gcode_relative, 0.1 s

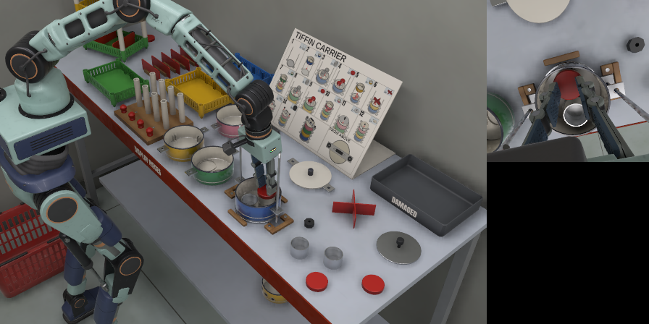R 366 -542 73, 15 0 -99, -1 -100 0, 29. Base. Camera -351 -1339 1011, 49 61 -63, 78 -63 0

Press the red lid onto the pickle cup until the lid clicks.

G91 G1 X1.4 Y0.1 Z11.0 A0.0 B0.0 C0.0 S37.8
